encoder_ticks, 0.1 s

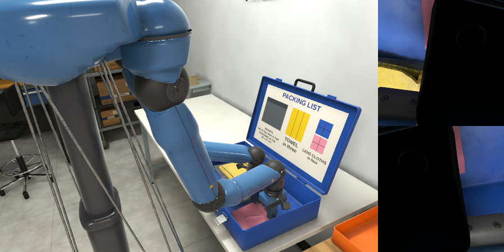R joints -17 11 73 0 -83 -76, 487 -93 60, 3 0 -100, 100 5 3, 2. L joints -27 15 67 -1 -81 -60, 482 17 60, 3 0 -100, -100 -5 -3, 2. Torso joints 836. Base. Camera -39 -725 850, 29 86 -43, 93 -35 -7
1855,2174,2882,2043,1107,1185,2,1743,2223,2814,2036,1124,1366,2,836,0,0,2048

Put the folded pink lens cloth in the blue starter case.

1859,2196,2835,2044,1129,1181,4,1749,2248,2761,2039,1147,1359,3,836,0,0,2048
